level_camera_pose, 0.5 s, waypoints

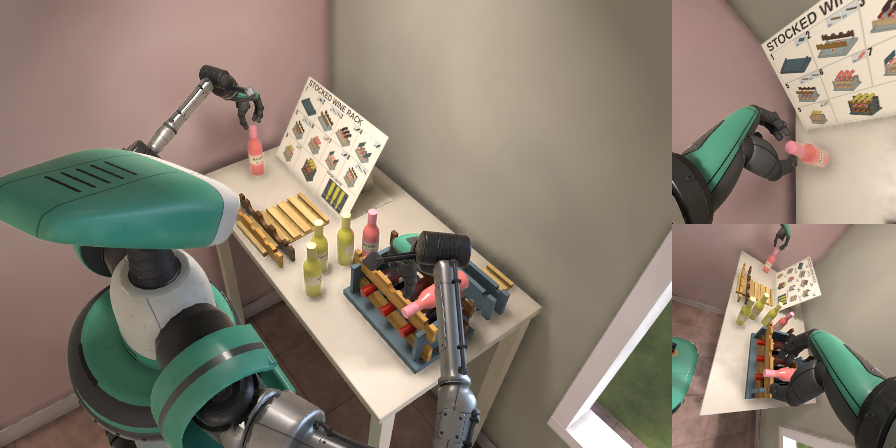R 129 761 623, 1 100 0, -18 0 98, 41, tips 15 18 124, 24 75 125, 7 75 125, -10 40 66, -21 39 60. L -251 897 1348, -1 100 0, -52 0 -85, 34, tips 15 -23 124, 24 -73 125, 6 -73 125, -10 -40 66, -21 -39 59. Base. Camera 1093, 0 70 71, 100 -1 0
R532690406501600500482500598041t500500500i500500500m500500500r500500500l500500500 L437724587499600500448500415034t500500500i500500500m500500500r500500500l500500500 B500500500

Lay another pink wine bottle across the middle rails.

Rm499500500 L437730587499600500448499415034t499501500i501501500m500501500
